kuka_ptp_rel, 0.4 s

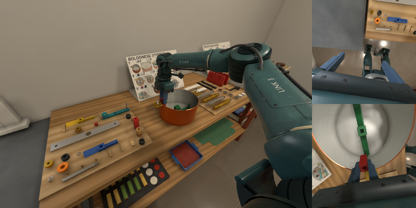R joints 107 35 -120 65 -68 79 112, 581 -290 113, -1 0 -100, -100 -4 1, 21. L joints 130 64 -89 124 -53 109 -113, 291 248 311, 0 0 -100, 0 -100 0, 110. Torso joints 334. Base. Head -24 36. Camera 109 -36 477, 74 -33 -59, -41 -91 0

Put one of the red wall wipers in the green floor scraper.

R: PTP_REL {A1 1.71, A2 1.65, A3 -2.38, A4 4.40, A5 0.47, A6 -1.91, A7 2.22}
R: GRIP(11.5)
L: PTP_REL {A1 0.02, A2 -0.03, A3 0.01, A4 -0.05, A5 0.03, A6 0.03, A7 0.00}
